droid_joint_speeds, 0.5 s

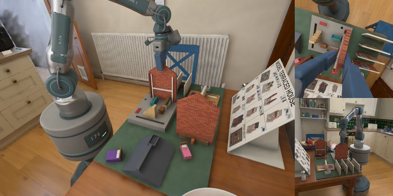R joints -47 17 102 0 62 38, 370 370 998, -1 -1 -100, -16 99 0, 20. Torso joints 87. Base. Camera 774 -278 1341, -52 63 -57, 81 58 -9

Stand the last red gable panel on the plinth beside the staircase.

[0.12, -0.06, -0.25, 0.00, 0.31, -0.12, 0.77, 0.000, 0.000, 0.000, 0.000]
